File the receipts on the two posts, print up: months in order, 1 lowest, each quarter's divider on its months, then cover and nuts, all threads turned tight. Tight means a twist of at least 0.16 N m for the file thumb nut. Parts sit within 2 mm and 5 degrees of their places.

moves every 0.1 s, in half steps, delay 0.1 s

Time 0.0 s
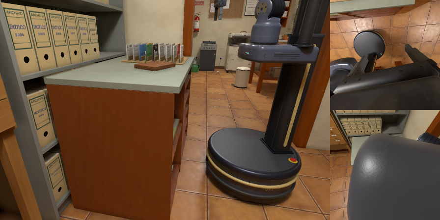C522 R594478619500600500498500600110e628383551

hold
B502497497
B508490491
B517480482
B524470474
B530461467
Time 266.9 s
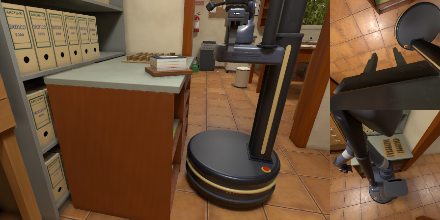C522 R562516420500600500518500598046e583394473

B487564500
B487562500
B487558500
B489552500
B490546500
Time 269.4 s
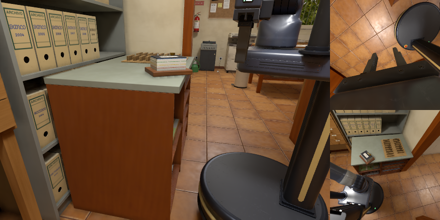C522 R548516363500600500547500588046e584394406

B460522422
B460522422
B461521423
B462520427
B465519432
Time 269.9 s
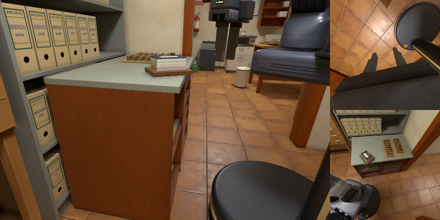C522 R540516367500600500571500570046e587393397

B467517436
B471515443
B475513451
B479511460
B484508469
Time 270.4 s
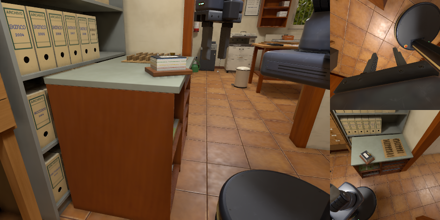C522 R535516371500600500584500554046e588393392

B489505480
B495502490
hold
hold
hold
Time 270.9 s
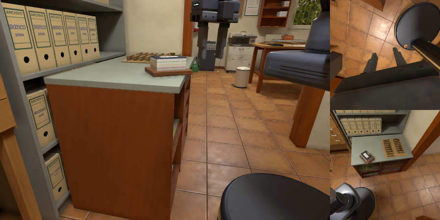C522 R534516372500600500587500549046e588393390

hold
R499498519500498500514
R496498541501498502500
R496500569501496502500
R497500590502492503500
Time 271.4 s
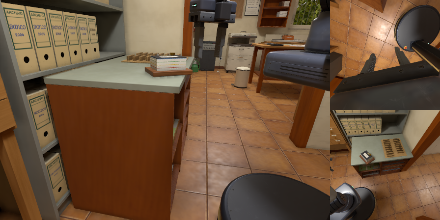C522 R533516379499600500587500550060e588393392

R499498602502492503500
R505498608504492502500
R510500610504490502500
R517500608502490503500
R521498608503492505500
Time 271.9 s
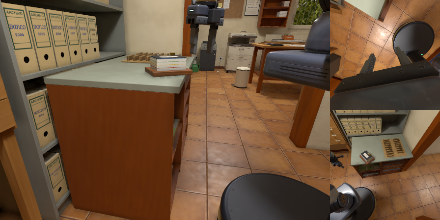C522 R533516407497600502582502557060e589391404

R527498607505492504500
R535498604504490502500
R540500601504490502500
R546500598505492504500
R551500595504492502500
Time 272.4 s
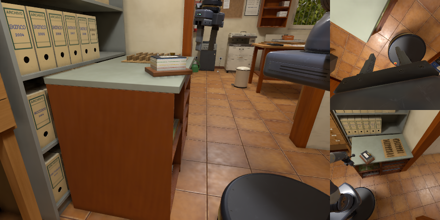C522 R542516436493600503577503564060e594390417

R556498597504490502500
R560498595504490502500
R564498590504492502500
R566500586504492502500
R569500583504490502500
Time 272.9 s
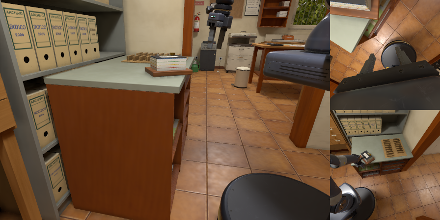C522 R557516462490599504571504570060e602388428

R573500582504490502500
R578498579504492502500
R578500575504492502500
R581506571504492502500
R585512566504492502500
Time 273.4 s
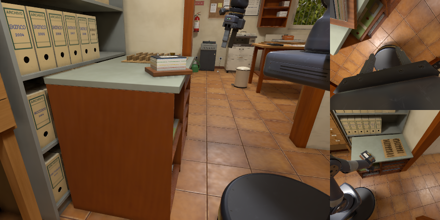C522 R577516484486599506564505577060e612389438

R589518562504492502500
R589526557504492502500
R587536551503492501500
R586544545503492501500
R578558538504492502500
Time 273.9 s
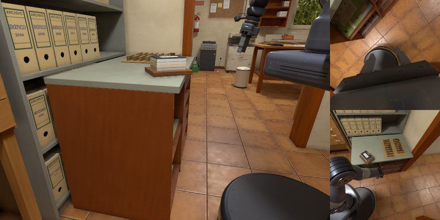C522 R601523501483598507558505582060e622393451

R566574534504490502500
R544590528504488502500
R520598523504488502500
R505604520504490502500
R497604518505490504500
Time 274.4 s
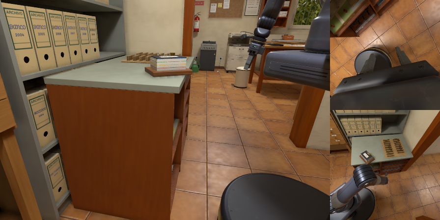C522 R613550509478597507548505588060e629413476

R496604516505488504500
R497604518505488504500
R495606519505488504500
R495606519505488504500
R494604517505488504500
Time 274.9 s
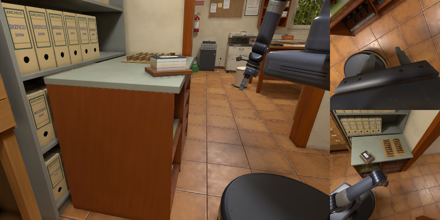C522 R612577514474596507538503592060e630435488

R494604517505488504500
R495602519505488504500
R495602519505488504500
R496598516505488504500
R495590515505488504500
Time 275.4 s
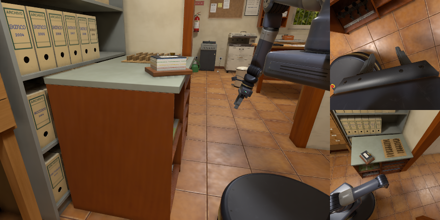C522 R610606519469595507527502596060e630465495

R498570513504490502500
R498546508502492503500
R500522504
hold
hold
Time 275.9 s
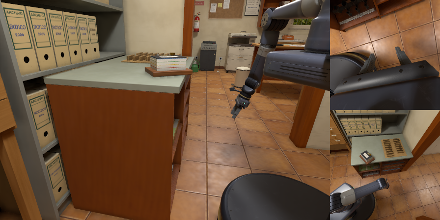C522 R610621522466594506520501598060e632484495

R499498498
B501500500
B509500500
B524501499
B539501499
B547501499
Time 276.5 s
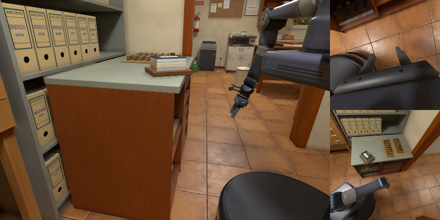C522 R608620525466594507520500598060e630484499

B546501499
B540502499
B527501500
hold
hold
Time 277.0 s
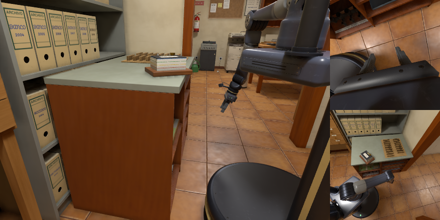C522 R599621546466594506520501598060e621484519

hold
hold
hold
hold
hold
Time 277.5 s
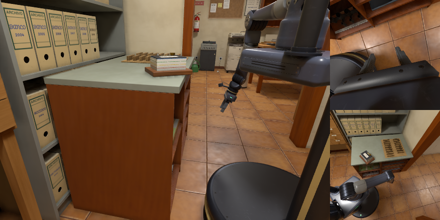C522 R599621546466594507520501598060e621484519

R500500500
R500506500e500508500
R501516497e500516500
R501524497e500524500
R500530500e500532500
R500538500e500540500
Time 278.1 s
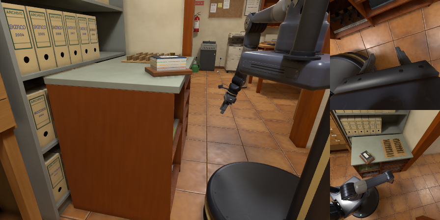C522 R599624546466594507520501598060e621487519

R502544499e500546500
R500550500e500552500
R500550500e499552498
R500542500e500544500
R502536499e500538500
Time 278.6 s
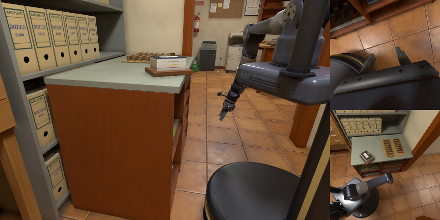C522 R599637546466594506520501598060e621501519

R501536497e500536500
R500538500e500538500
R500540500e500542500
R500538500e500540500
R500536500e500538500
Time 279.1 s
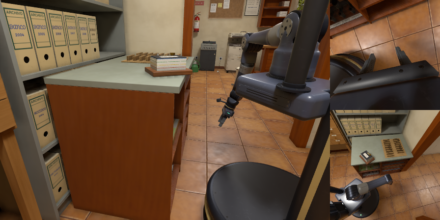C522 R599648546466594507520501598060e621512519

R500536500e500536500
R499538498e500540500
R501536497e500536500
R502534499e500534500
R500534500e500536500
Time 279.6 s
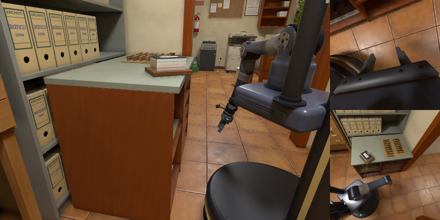C522 R599659546466594507520501598060e621522519

R500532500e500534500
R500532500e500534500
R500534500e500536500
R500536500e500536500
R502538499e500538500
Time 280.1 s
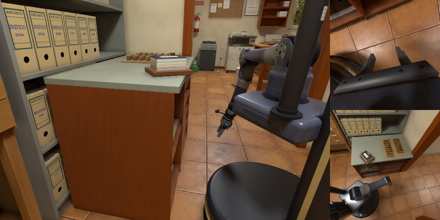C522 R599669546466594507520501598060e621532519

R502538499e500540500
R500536500e500536500
R500536500e500538500
R499534498e500536500
R500532500e500534500
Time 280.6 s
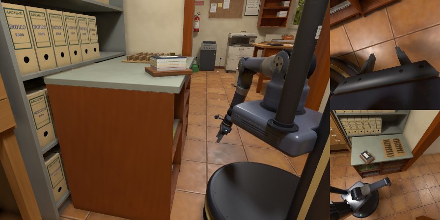C522 R599679546466594507520501598060e621543519

R500534500e500536500
R500534500e500534500
R500536500e500536500
R500536500e500536500
R501532497e501532502
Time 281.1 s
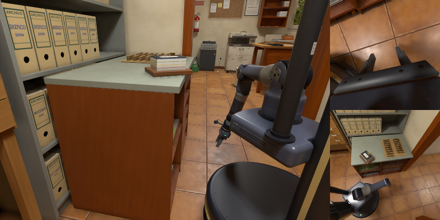C522 R599690546466594507520500598060e621555519

R500524500e499524503
R500516500
hold
R500502500
hold
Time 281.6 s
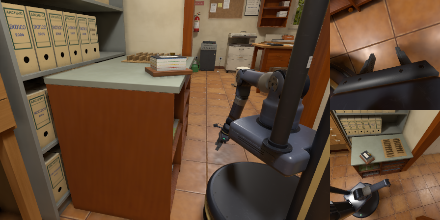C522 R599695546466594507520500598060e621558519

hold
hold
R493500495497508502475
R485498490491516505500
R475498485484528509500
